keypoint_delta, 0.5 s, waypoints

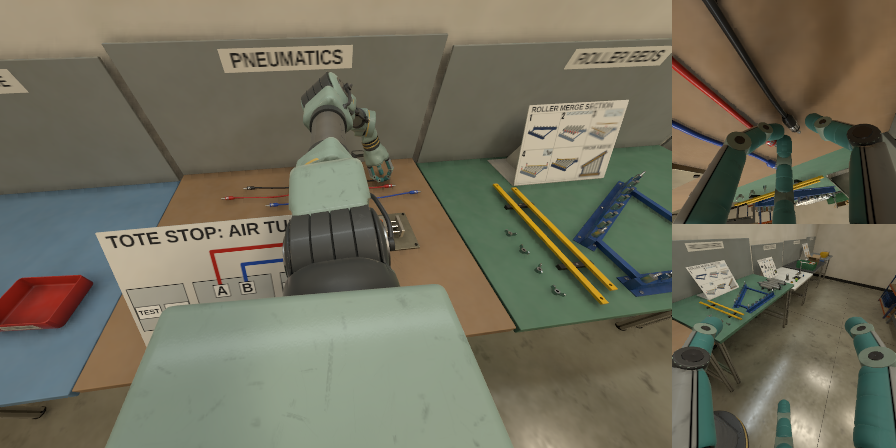R 327 131 -413, 79 35 50, 36 40 -84, 142, tips 0 -82 147, 71 41 147, -71 41 147. L 187 552 723, 41 91 1, -10 3 99, 19, tips 0 36 146, 8 -4 146, -8 -4 146. Base. Head 85 49. Camera 579, 0 76 65, 100 0 0

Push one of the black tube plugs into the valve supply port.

R500500500500500500500500500 L501509500500500495499501504t500500500i499500500m501500500
